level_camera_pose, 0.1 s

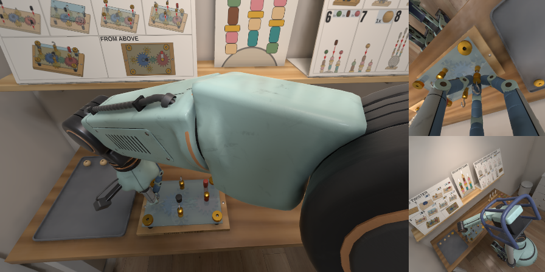R -135 426 253, 14 98 11, -45 -4 89, 7, tips 0 -15 146, 12 7 146, -4 2 145. Base. Head -3 42. Camera 518, 0 67 74, 100 0 0
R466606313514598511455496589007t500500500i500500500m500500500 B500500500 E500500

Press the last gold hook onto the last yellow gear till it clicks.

R466607313513598511455496589000t500511495i489488492m505497497
